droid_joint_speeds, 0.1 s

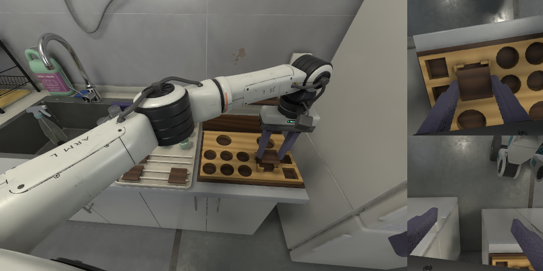R joints 6 109 19 135 121 -93 48, 270 -321 1000, 0 0 -100, 0 100 0, 128. L joints 89 -18 -82 41 -98 95 -112, 511 -114 884, -1 1 -100, -16 99 1, 55. Torso joints 300. Base. Camera 150 18 1273, 70 17 -69, 23 -97 0

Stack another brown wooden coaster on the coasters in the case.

[0.04, -0.04, -0.03, 0.00, -0.02, -0.03, 0.00, 0.00, -0.03, -0.02, -0.02, -0.04, -0.02, -0.03, -0.02, 0.65, 0.000, 0.000, 0.000, 0.00]
